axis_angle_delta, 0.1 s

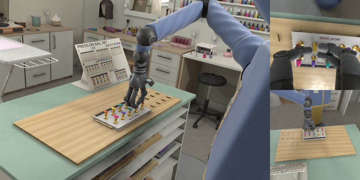R 613 -252 863, 0 0 -100, 12 99 0, 15, tips 0 -19 159, 15 18 161, -15 17 160. Base. Camera 88 861 1443, 41 -83 -37, -88 -47 9

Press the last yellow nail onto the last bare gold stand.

position: 0.1 0.0 0.3; gripper: 3.0; thumb: 0.0 -1.2 0.2; index: 0.0 1.1 0.0; middle: 0.0 1.2 0.0
base: 0.0 0.0 0.0
